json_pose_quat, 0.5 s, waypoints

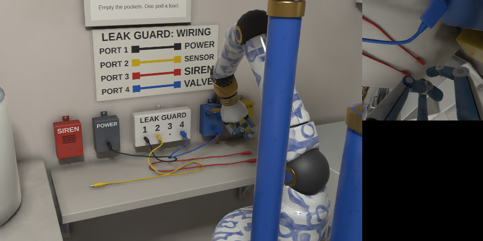R 537 -76 66, 9 -37 -93, 22 -90 38, 26, tips 0 28 103, 15 8 133, -15 9 133. Camera -657 500 613, 90 -27 -35, -29 -96 1
{"arm": {"position": [0.537, -0.076, 0.066], "rotation": [0.192, 0.974, 0.119, 0.025], "gripper": 0.026, "thumb": [0.000, 0.028, 0.103], "index": [0.015, 0.008, 0.133], "middle": [-0.015, 0.009, 0.133]}}

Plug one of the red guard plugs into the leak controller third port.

{"arm": {"position": [0.538, -0.077, 0.000], "rotation": [0.194, 0.972, 0.131, 0.024], "gripper": 0.025, "thumb": [0.000, 0.028, 0.101]}}
